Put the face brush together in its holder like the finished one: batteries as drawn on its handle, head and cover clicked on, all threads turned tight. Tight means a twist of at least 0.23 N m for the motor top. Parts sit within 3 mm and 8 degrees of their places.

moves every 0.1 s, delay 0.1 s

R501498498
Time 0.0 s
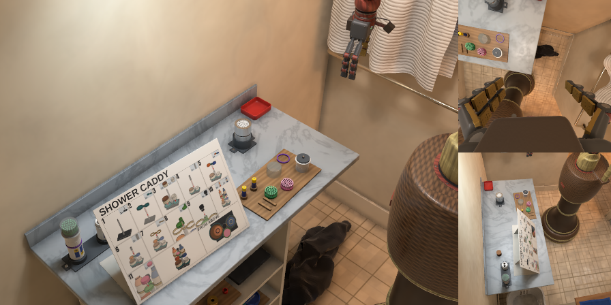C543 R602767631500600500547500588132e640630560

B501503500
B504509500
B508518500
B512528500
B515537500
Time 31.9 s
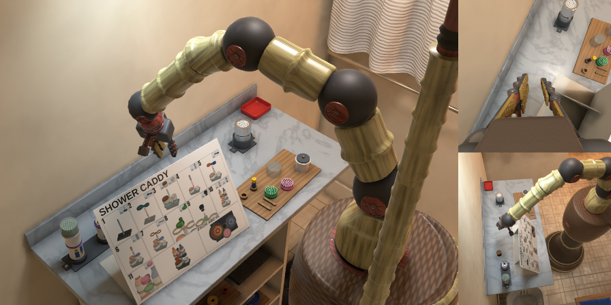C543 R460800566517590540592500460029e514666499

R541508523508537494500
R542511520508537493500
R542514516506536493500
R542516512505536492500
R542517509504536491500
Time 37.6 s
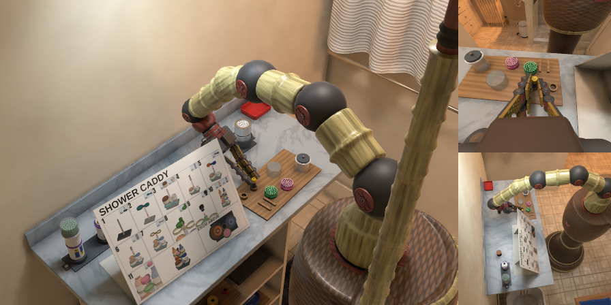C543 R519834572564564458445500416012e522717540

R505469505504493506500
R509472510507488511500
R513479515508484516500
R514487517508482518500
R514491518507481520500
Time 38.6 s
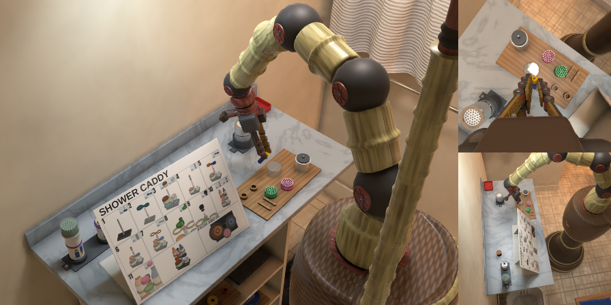C543 R531820590523597500501500400012e547672531

R514499519498482521500
R514501520497482520500
R514505520496481520500
R514507520495481520500
R514508520493481520500
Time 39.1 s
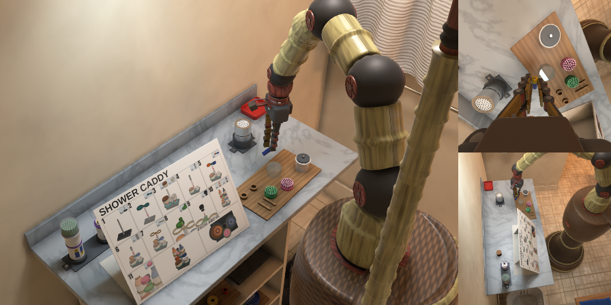C543 R539823601488599495534500406012e564673539

R515510520492481520500
R515513520490481520500
R515516520489481519500
R513516519489482516500
R512515516490485514500
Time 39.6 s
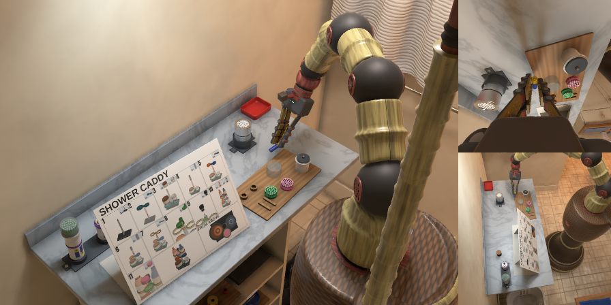C543 R547830613463587469564500423012e578699556

R510512512491487511500
R509510508492489509500
R506506505494492506500
R504503501496496503500
Re500524498
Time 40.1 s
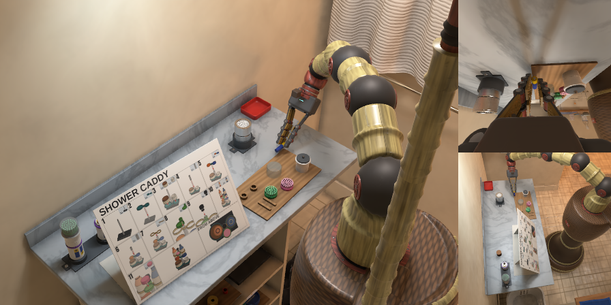C543 R551836618458577451576500435012e583724564

hold
hold
hold
hold
hold
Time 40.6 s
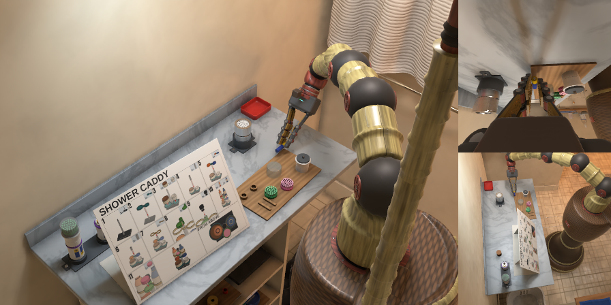C543 R551836618458576451576500435012e583725563

hold
R500497498
hold
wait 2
R500506499499500502500
R499513500497500503500
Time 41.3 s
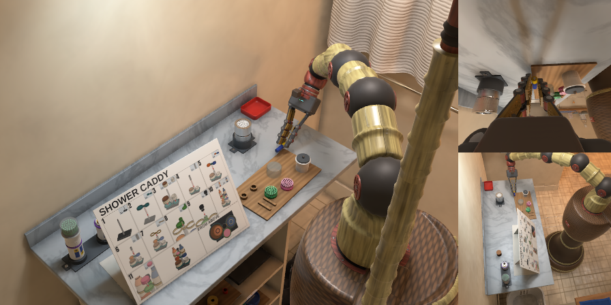C543 R550836618458576451576500435012e583727564

R499514499
R500508499
hold
R501499497
hold
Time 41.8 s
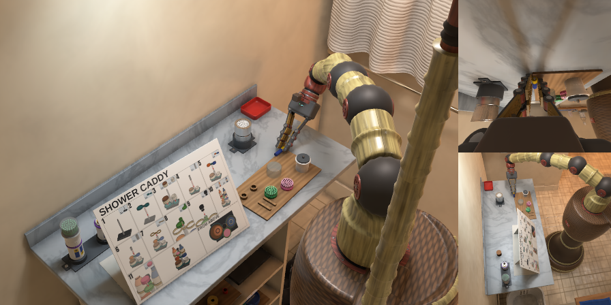C543 R550841619456574449576500435012e583735564

hold
R500499498500500500511
hold
hold
hold
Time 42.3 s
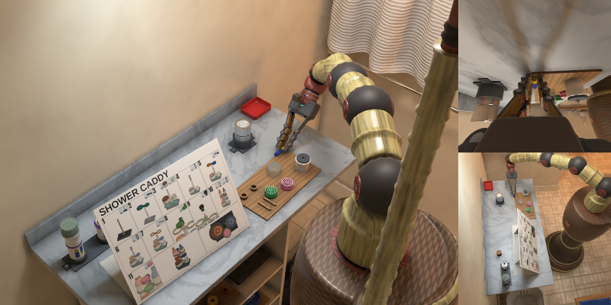C543 R550841619456574449576500435013e583735564

hold
hold
hold
hold
R499498497504500497500
R498497496508500494500
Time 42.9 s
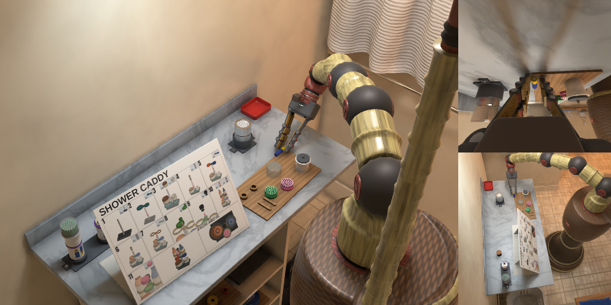C543 R550841619457574449576500435023e583733564

R497496495512500490500
R496496494515500486500
R496495493517500484500
R497495493518500484500
R497495494518500484500
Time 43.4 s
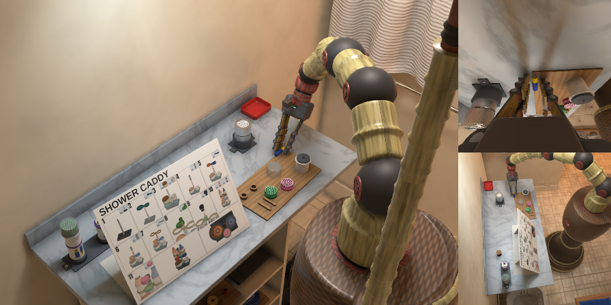C543 R548841616475592470576500435024e574706556

R497497495518499484500
R497497495518499484500
R497498494518500484500
R496497495518500484500
R496498495518500483500
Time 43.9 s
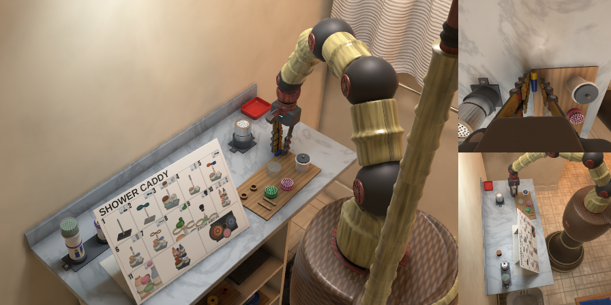C543 R547840614502600503576500435024e561690545

R496497495519500483500
R496498494519500484500
R496497495519500484500
R497498495518500483500
R497498497518500484500
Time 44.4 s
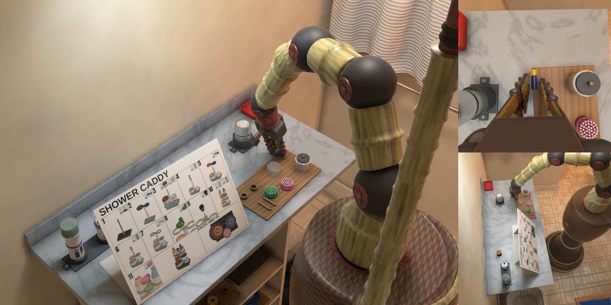C543 R544840611529590534576500435024e550695530

R497498497518500485500
R498497498515500488500
R499496498511500491500
hold
hold
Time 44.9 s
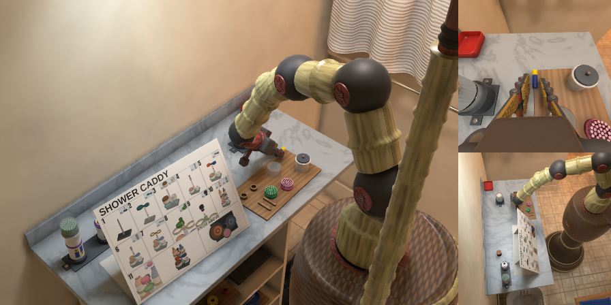C543 R542840610545571554576500436024e543704522

hold
hold
hold
hold
hold
R501500499
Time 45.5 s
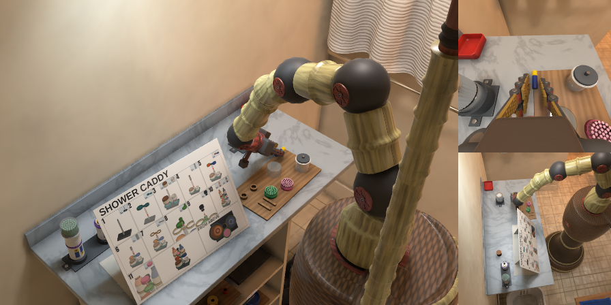C543 R542840610545571554576500435024e543705522

R501502499500500500476
hold
hold
hold
hold
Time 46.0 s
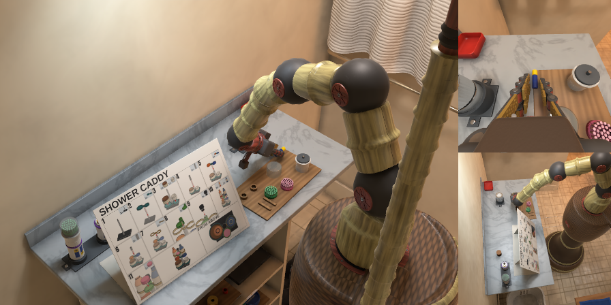C543 R542841610545571554576500435016e543705522

hold
hold
hold
hold
hold
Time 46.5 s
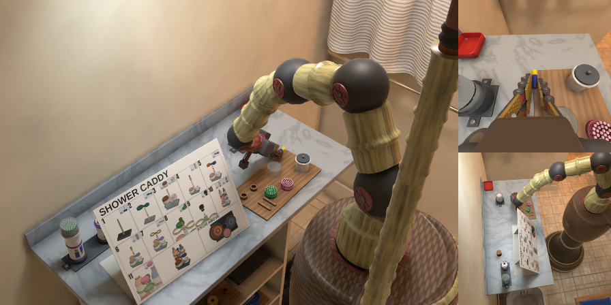C543 R542841610545571554576500435013e543705522

hold
hold
R500488499
R496477497499501501500
R481474492494503505500
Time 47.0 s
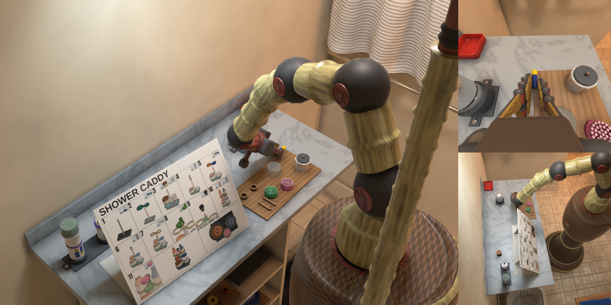C543 R542837610545571554576500435012e544702521

R466478486489505510500
R454483484485505513500
R449487482483505515500
R448489479483505516500
R448488477484505516500
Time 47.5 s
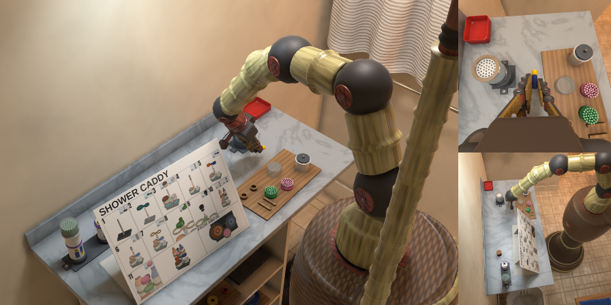C543 R519829601531590530571500429012e539688523

R449488473485504516500
R450489471485503516500
R451490469486503515500
R452490468487502515500
R453490466487502514500
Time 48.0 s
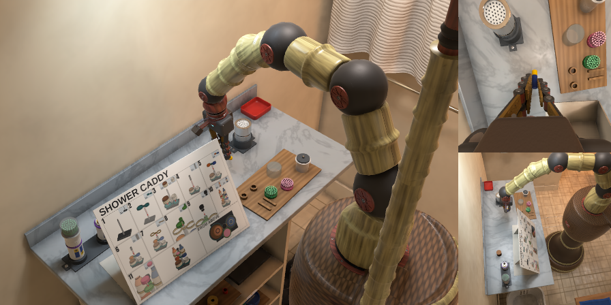C543 R493824587507600506567499425012e535682523

R453490466487502514500
R454489466488501514500
R455489465488501514500
R455489464489501513500
R455489463489501513500
